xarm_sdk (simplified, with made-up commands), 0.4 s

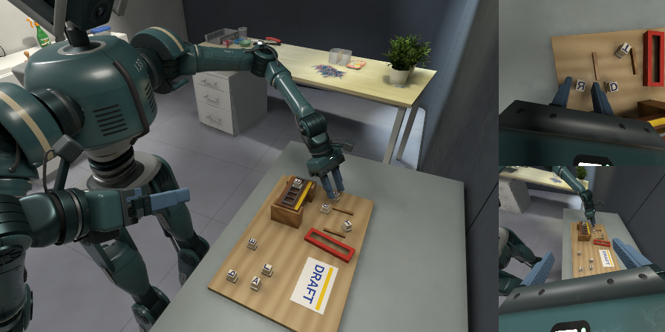R 383 -205 343, 18 88 -44, 93 -1 37, 110. L 590 256 47, 46 -18 -87, -35 -94 1, 37. Base. Camera 691 -448 675, -38 69 -61, 89 46 -4
right.set_servo_cartesian([383.2, -205.5, 342.7, 140.2, -55.1, 123.8])
right.set_gripper_position(850)
left.set_servo_cartesian([590.1, 255.8, 47.4, 179.6, -29.9, -20.6])
left.set_gripper_position(287)
base.move(0.0, 0.0, 0.0)

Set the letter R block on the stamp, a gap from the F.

right.set_servo_cartesian([383.0, -205.5, 342.8, 140.2, -55.1, 123.8])
left.set_servo_cartesian([590.1, 255.9, 41.7, 179.6, -30.0, -20.5])
base.move(-0.1, -0.1, 0.0)
